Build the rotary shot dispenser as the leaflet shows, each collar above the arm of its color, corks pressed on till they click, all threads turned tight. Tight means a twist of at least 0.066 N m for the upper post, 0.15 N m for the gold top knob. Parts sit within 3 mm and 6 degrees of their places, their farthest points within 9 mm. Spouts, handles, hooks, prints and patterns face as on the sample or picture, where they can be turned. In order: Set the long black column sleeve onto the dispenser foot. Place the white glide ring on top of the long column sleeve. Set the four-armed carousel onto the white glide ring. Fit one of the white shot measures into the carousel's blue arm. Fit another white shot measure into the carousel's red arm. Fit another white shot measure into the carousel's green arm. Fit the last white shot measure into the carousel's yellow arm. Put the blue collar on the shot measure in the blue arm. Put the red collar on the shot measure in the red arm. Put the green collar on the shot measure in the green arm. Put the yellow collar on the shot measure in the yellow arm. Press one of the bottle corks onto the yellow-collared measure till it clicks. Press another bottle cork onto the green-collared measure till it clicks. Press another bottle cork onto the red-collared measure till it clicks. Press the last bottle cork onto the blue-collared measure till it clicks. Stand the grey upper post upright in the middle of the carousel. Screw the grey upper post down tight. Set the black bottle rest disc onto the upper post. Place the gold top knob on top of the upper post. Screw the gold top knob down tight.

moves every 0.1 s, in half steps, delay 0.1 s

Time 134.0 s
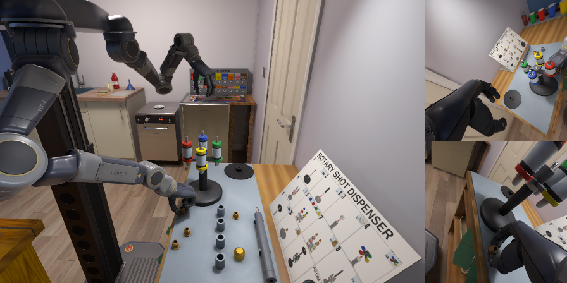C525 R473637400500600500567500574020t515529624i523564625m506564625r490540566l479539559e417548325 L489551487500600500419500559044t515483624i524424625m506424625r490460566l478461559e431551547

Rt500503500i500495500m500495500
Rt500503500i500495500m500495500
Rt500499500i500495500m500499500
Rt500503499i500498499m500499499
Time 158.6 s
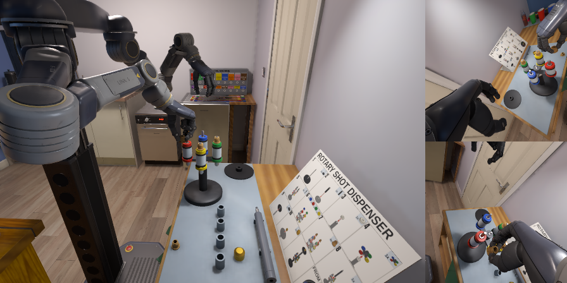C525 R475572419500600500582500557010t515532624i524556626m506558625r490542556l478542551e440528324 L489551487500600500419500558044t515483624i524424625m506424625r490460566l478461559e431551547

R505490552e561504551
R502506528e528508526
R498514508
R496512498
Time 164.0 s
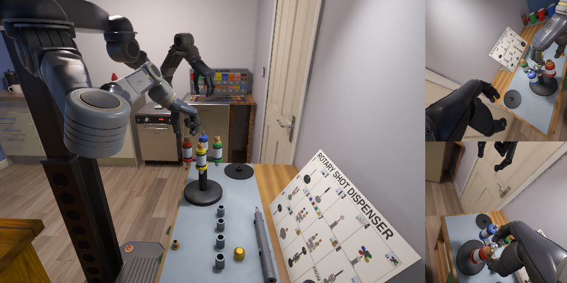C525 R477574428504600499582497557035t515522624i524572625m506572626r490541565l478540558e453532335 L489551487500600500419500559044t515483624i524424625m506424625r490460566l478461559e431551547

R494498422e412480429
R491520410502502502500e386486428
R489540408e374488439
R491552412500500502500l500499501
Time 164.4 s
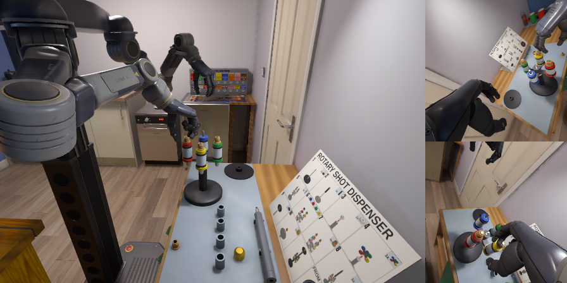C525 R476574413503600499582498557035t515522624i524572625m506572626r490541566l479540559e435527321 L489551487500600500419500559044t515483624i524424625m506424625r490460566l478461559e431551547

R491558416500500502500
R492564422
R492568426500502502500
R492572428
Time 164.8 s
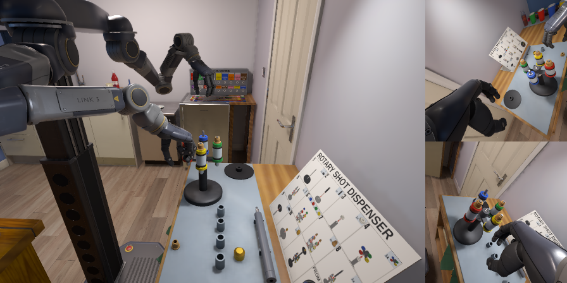C525 R474586394502600500582498557035t515522624i524572625m506572626r490541566l478539560e411524313 L489551487500600500419500558044t515483624i524424625m506424625r490460566l478461559e431551547

R494574428
R494576432
R494580438500500502500
R495584442
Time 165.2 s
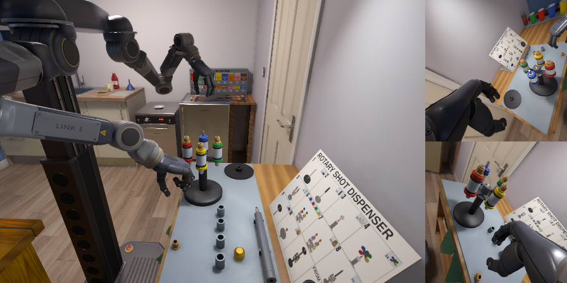C525 R473603379501600500583499556035t515522624i524572625m506572626r490541566l478539560e402520312 L489551487500600500419500559044t515483624i524424625m506424625r490460566l478461559e431551547

R497584446
R498582458
R498576470
R499556482
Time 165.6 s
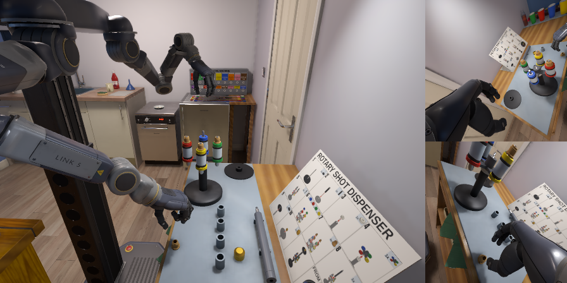C525 R473622367500600500583500556035t515522624i524572625m506572626r490541566l478539560e408520312 L489551487500600500419500559044t515483624i524424625m506424625r490460566l478461559e431551547

R498536492
R498516500
hold
R498498500
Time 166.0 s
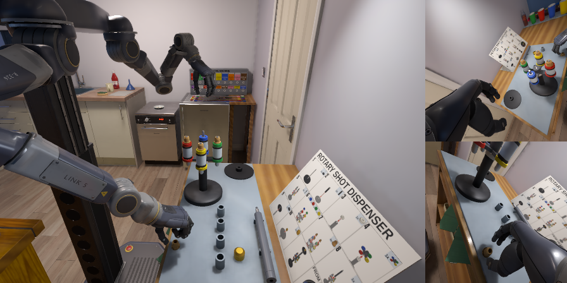C525 R473631365500600500583500556035t515522624i524572625m506572626r490541566l478539560e412524313 L489551487500600500419500559044t515483624i524424625m506424625r490460566l478461559e431551547

hold
R498502500
R498512502
R498524504
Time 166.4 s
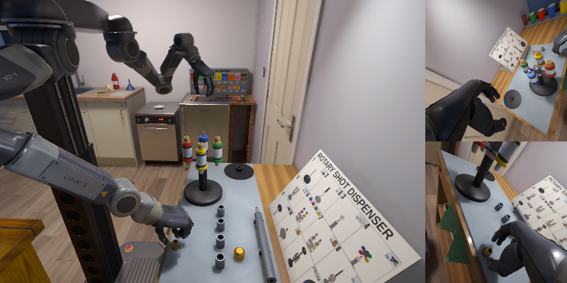C525 R473631364500600500583500556035t515522624i524572625m506572626r490541566l478539560e412524313 L489551487500600500419500559044t515483624i524424625m506424625r490460566l478461559e431551547

R498530502
R498526500
R498514502
hold
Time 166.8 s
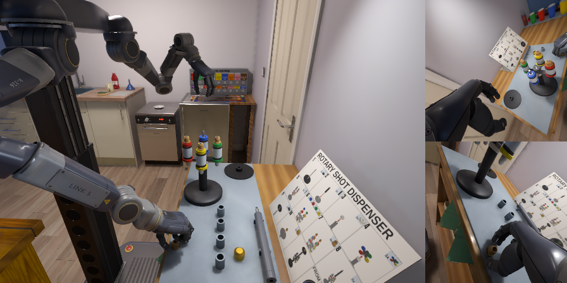C525 R473637365500600500583500556035t515522624i524572625m506572626r490541566l478539560e413528315 L489551487500600500419500559044t515483624i524424625m506424625r490460566l478461559e431551547

R498500500
hold
Rt500504500i500496500m500495500
Ri500495500m500494500
Rt500504500i500495500
